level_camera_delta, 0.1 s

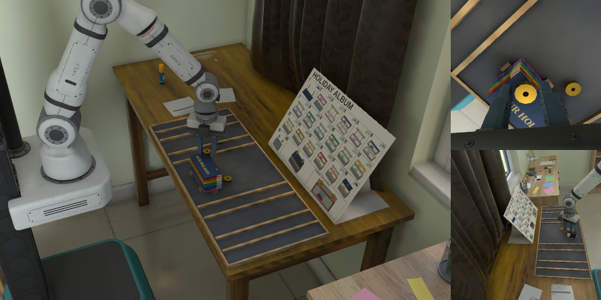R -49 1023 1351, 0 100 0, 98 0 -20, 31. Camera 1112, 0 60 80, 100 -1 0

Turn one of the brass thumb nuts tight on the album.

R500500500500440500500
